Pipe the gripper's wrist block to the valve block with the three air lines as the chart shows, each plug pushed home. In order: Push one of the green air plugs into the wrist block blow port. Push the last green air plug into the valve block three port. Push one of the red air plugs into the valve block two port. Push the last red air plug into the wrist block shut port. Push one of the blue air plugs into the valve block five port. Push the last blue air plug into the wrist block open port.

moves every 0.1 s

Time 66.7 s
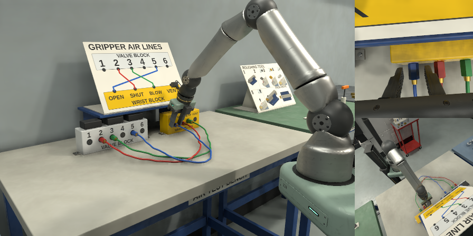C514 R499585560472590532575500566036e567476492

R502495498
R504487496
R508479491
R512473486
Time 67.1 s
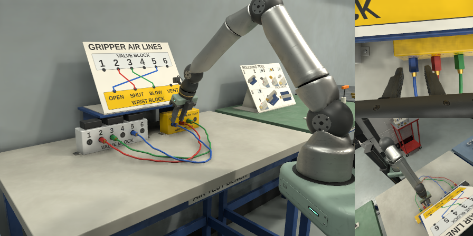C514 R502579558472590532575500566036e570473489

R515469482
R517469480
R519470478
R521472476
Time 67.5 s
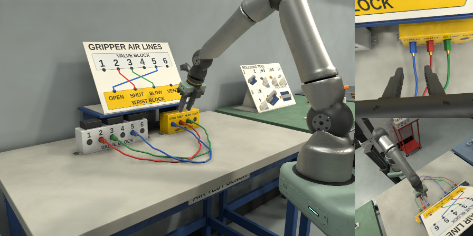C514 R510565548471590533575500566036e581464478

R521475476
R519479478
R515485482
R511490487
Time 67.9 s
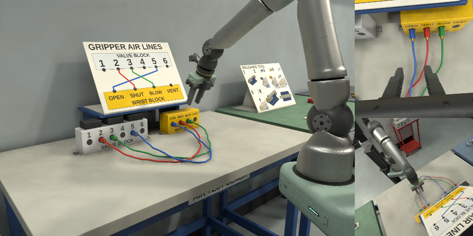C514 R518556539472590533575500566036e591459467

R507494492
hold
hold
hold
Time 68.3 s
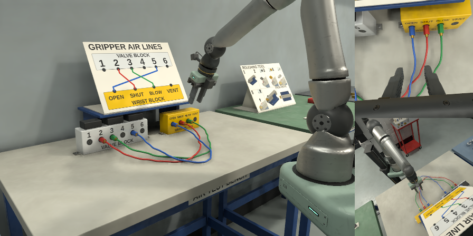C514 R519555538472590532575500566036e593458465

hold
R500500500
hold
hold
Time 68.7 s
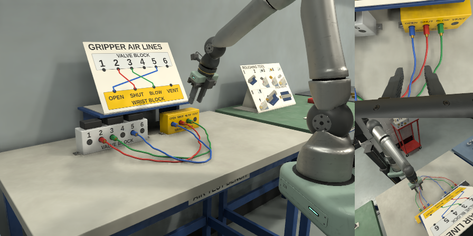C514 R519555538472590532575500566036e593458465

hold
hold
hold
hold
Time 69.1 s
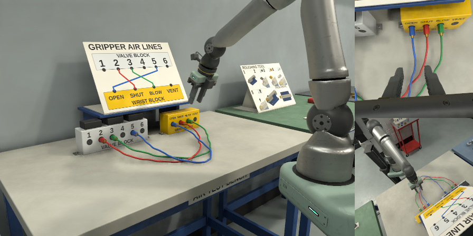C514 R519555538472590532575500566036e593458465

done
